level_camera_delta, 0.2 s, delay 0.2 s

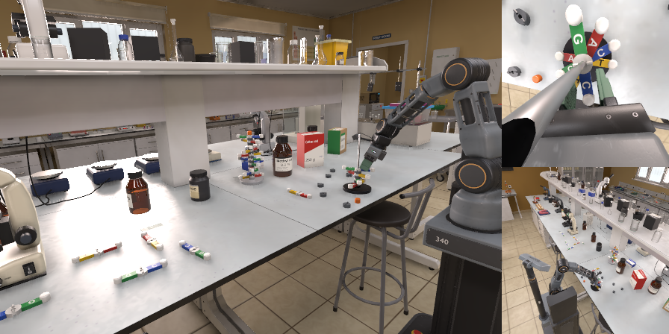R 494 351 1235, -36 91 21, 50 0 87, 35. Base. Camera 1369, -1 26 97, 100 5 0

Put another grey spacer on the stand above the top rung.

R517484498496508494515 B500500500
